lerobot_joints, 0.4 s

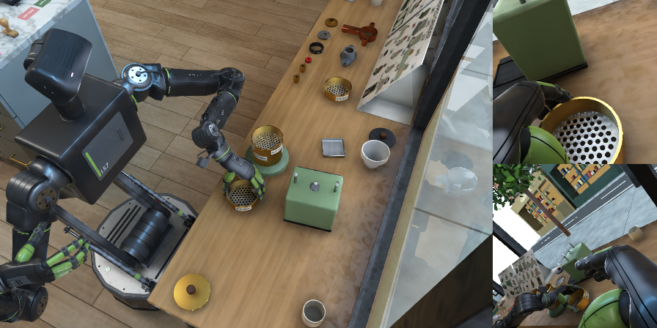R joints 8 40 66 131 -52 93 -109, 227 -285 290, -6 99 -13, 100 7 7, 96, tips 15 -12 123, 21 106 124, 4 106 125, -13 107 122, -28 104 102. L joints 61 46 -66 130 35 -88 96, 456 116 25, 14 -30 -94, -96 -28 -6, 95, tips 18 6 124, 23 -106 123, 3 -102 126, -14 -95 121, -28 -105 102. Torso joints 280. Base. Camera 798 -412 1085, -30 49 -82, 89 46 -5
{"right_j1.pos": 7.6, "right_j2.pos": 40.2, "right_j3.pos": 66.1, "right_j4.pos": 131.2, "right_j5.pos": -51.8, "right_j6.pos": 92.8, "right_j7.pos": -109.3, "right_grip.pos": 100, "right_thumb_x.pos": 14.9, "right_thumb_y.pos": -12.1, "right_thumb_z.pos": 123.0, "right_index_x.pos": 21.1, "right_index_y.pos": 105.7, "right_index_z.pos": 124.2, "right_middle_x.pos": 4.0, "right_middle_y.pos": 106.3, "right_middle_z.pos": 125.3, "right_ring_x.pos": -12.5, "right_ring_y.pos": 106.7, "right_ring_z.pos": 121.6, "right_little_x.pos": -28.1, "right_little_y.pos": 104.4, "right_little_z.pos": 102.2, "left_j1.pos": 60.9, "left_j2.pos": 46.1, "left_j3.pos": -66.0, "left_j4.pos": 130.4, "left_j5.pos": 34.6, "left_j6.pos": -88.4, "left_j7.pos": 95.6, "left_grip.pos": 99, "left_thumb_x.pos": 18.1, "left_thumb_y.pos": 5.6, "left_thumb_z.pos": 123.9, "left_index_x.pos": 22.6, "left_index_y.pos": -106.3, "left_index_z.pos": 123.1, "left_middle_x.pos": 3.4, "left_middle_y.pos": -102.1, "left_middle_z.pos": 125.5, "left_ring_x.pos": -13.6, "left_ring_y.pos": -94.9, "left_ring_z.pos": 121.2, "left_little_x.pos": -28.2, "left_little_y.pos": -105.0, "left_little_z.pos": 101.5, "t1.pos": 280.0, "forward.pos": 0.0, "left.pos": 0.0, "turn_left.pos": 0.0}

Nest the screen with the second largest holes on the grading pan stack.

{"right_j1.pos": 7.6, "right_j2.pos": 40.2, "right_j3.pos": 66.1, "right_j4.pos": 131.2, "right_j5.pos": -51.8, "right_j6.pos": 92.8, "right_j7.pos": -109.3, "right_grip.pos": 100, "right_thumb_x.pos": 14.9, "right_thumb_y.pos": -12.0, "right_thumb_z.pos": 123.1, "right_index_x.pos": 21.1, "right_index_y.pos": 105.6, "right_index_z.pos": 124.2, "right_middle_x.pos": 3.9, "right_middle_y.pos": 106.3, "right_middle_z.pos": 125.3, "right_ring_x.pos": -12.6, "right_ring_y.pos": 106.7, "right_ring_z.pos": 121.6, "right_little_x.pos": -28.2, "right_little_y.pos": 104.3, "right_little_z.pos": 102.2, "left_j1.pos": 67.2, "left_j2.pos": 45.8, "left_j3.pos": -63.4, "left_j4.pos": 131.3, "left_j5.pos": 42.1, "left_j6.pos": -93.3, "left_j7.pos": 96.0, "left_grip.pos": 83, "left_thumb_x.pos": 12.1, "left_thumb_y.pos": -12.9, "left_thumb_z.pos": 123.8, "left_index_x.pos": 22.0, "left_index_y.pos": -97.1, "left_index_z.pos": 125.5, "left_middle_x.pos": 4.3, "left_middle_y.pos": -83.4, "left_middle_z.pos": 125.2, "left_ring_x.pos": -11.7, "left_ring_y.pos": -82.3, "left_ring_z.pos": 121.4, "left_little_x.pos": -28.1, "left_little_y.pos": -105.0, "left_little_z.pos": 101.5, "t1.pos": 279.9, "forward.pos": 0.0, "left.pos": 0.0, "turn_left.pos": 0.0}
